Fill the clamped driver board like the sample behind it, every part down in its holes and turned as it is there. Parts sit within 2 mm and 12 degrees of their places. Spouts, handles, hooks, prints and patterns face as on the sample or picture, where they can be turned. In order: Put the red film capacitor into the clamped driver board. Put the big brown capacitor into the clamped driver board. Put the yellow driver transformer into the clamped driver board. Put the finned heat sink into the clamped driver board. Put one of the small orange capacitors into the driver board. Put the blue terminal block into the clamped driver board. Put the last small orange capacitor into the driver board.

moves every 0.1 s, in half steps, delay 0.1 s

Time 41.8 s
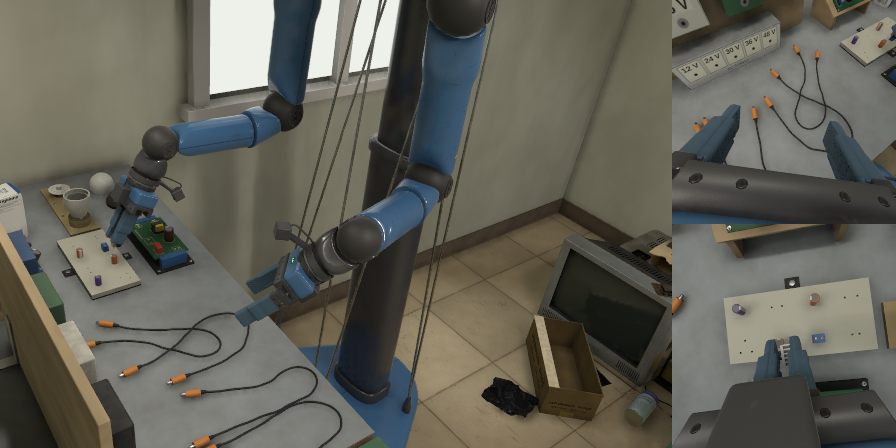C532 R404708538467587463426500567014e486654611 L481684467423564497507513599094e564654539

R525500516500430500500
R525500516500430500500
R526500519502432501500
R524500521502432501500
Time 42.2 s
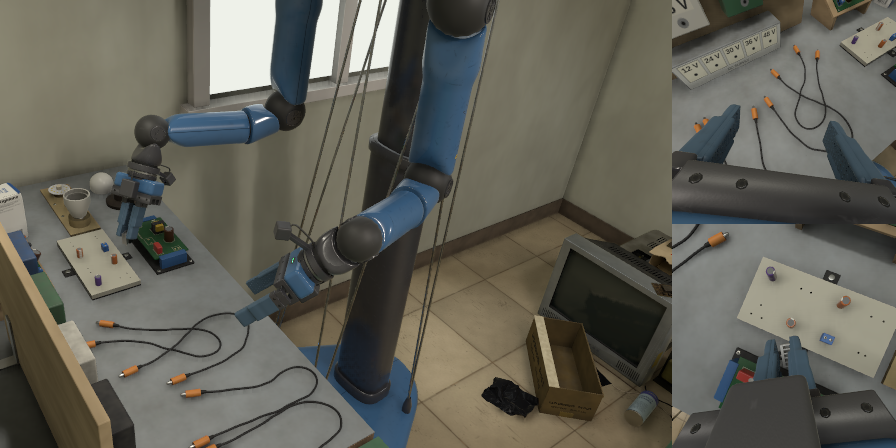C532 R409708542490586451402500521014e485654610 L481684467423564497507513599094e564654539

R524500521500432500500
R526500522500432500500
R526500522500434500500
R523504522500440500500
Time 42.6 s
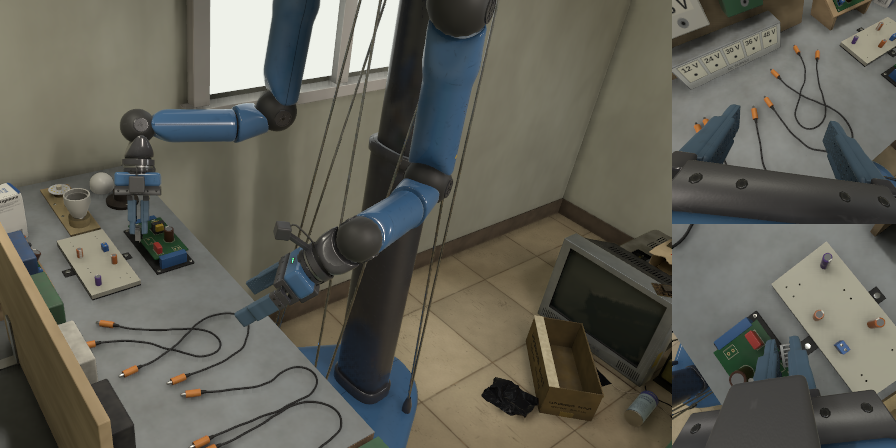C532 R415708547515586452405500470014e478654608 L481684467423564497507513599094e564654539

R518506519500450500500
R512508511502466501500
R507510508502482501500
hold
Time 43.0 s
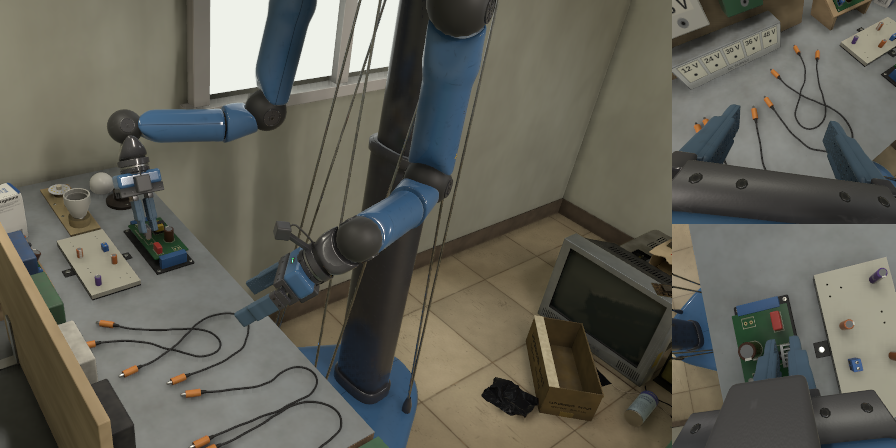C532 R419710550529587460420500441014e474653606 L481684467423564497507513599094e564654539

hold
R500500500500500500500
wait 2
R500504500
R500508500
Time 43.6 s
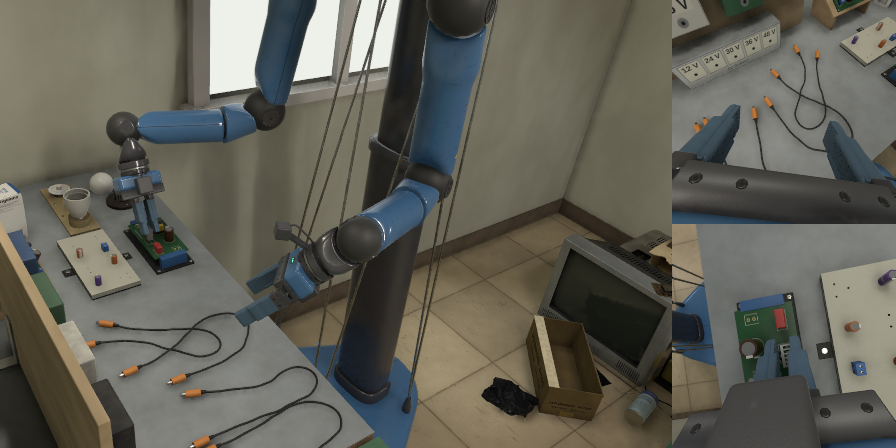C532 R419710551530587460420500439014e474653606 L481684467423564497507513599094e564654539

R500508500
R500508500
R500508500
R500508500
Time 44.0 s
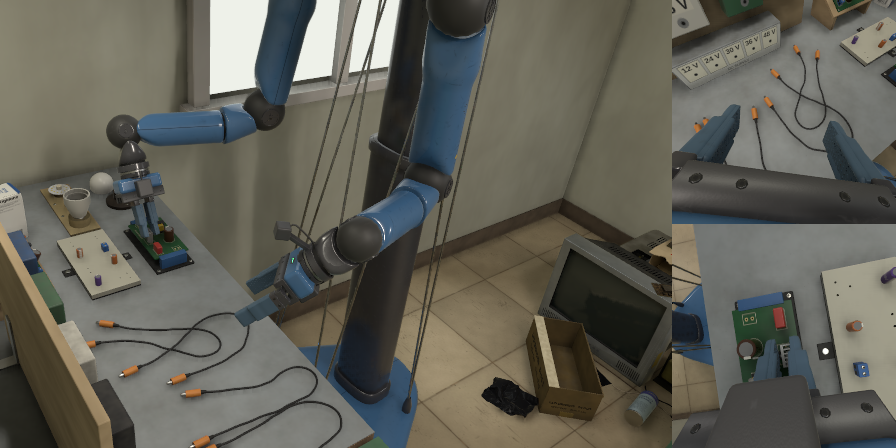C532 R419713551530587460420500439014e474653606 L481684467423564497507513599094e564654539

hold
hold
R500502500500500500510
R500502500500500500507
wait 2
